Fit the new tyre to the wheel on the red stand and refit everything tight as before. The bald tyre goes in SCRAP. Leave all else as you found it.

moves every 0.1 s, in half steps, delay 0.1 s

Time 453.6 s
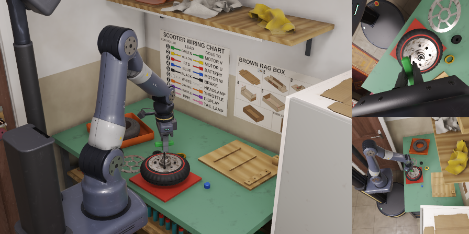C527 R488725618500600500485500599015e457603570

R499502496500616500500
R499502496501618501500
R499502496501618501500
R497502497500618500500
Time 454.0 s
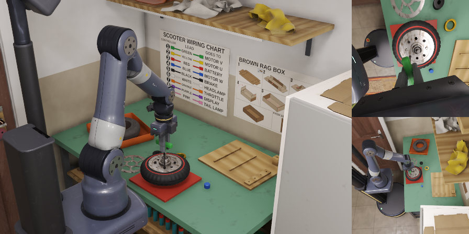C527 R488725617500600500563500577015e457603569

R496502499500618500500
R496502499501620501500
R497502500501620501500
R497502500501620501500
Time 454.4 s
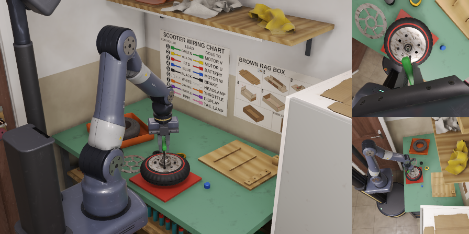C527 R487725617500600500600500501015e456603569

R497502500501618501500
R499502501503618500500
R499502501501618501500
R500502503501620501500
